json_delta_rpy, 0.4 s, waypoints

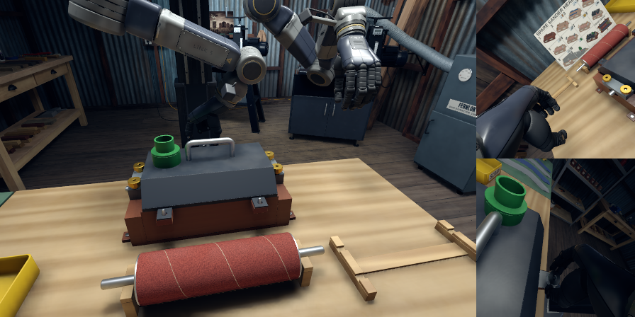R 328 6 104, 0 -1 -100, -35 -94 0, 27, tips 16 26 124, 23 67 125, 5 69 125, -10 42 56, -22 42 50. L 416 326 237, 0 0 -100, -99 13 0, 37, tips 14 -21 124, 21 -73 125, 4 -73 125, -12 -74 122, -28 -76 109. Base. Camera 931 -13 397, -86 16 -48, 18 98 0

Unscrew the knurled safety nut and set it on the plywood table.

{"right": {"position": {"x": 0.4, "y": -0.7, "z": -0.1}, "rotation": {"roll": 0.3, "pitch": -0.2, "yaw": -40.7}, "grip": 0.27, "thumb": {"thumb_x": 0.4, "thumb_y": 0.8, "thumb_z": -0.3}, "index": {"index_x": -0.1, "index_y": -0.9, "index_z": -0.1}, "middle": {"middle_x": 0.0, "middle_y": 0.1, "middle_z": 0.0}, "ring": {"ring_x": -0.5, "ring_y": 0.5, "ring_z": 0.3}, "little": {"little_x": 0.8, "little_y": -0.8, "little_z": 0.5}}, "left": {"position": {"x": 0.1, "y": -0.2, "z": -0.1}, "thumb": {"thumb_x": 0.1, "thumb_y": 0.3, "thumb_z": 0.1}, "index": {"index_x": 0.0, "index_y": -0.2, "index_z": 0.0}, "middle": {"middle_x": 0.0, "middle_y": -0.3, "middle_z": -0.2}, "ring": {"ring_x": 0.0, "ring_y": 0.1, "ring_z": 0.0}, "little": {"little_x": 0.1, "little_y": 0.2, "little_z": 0.0}}, "base": {"forward": 0.0, "left": 0.2, "turn_left": 0.0}}
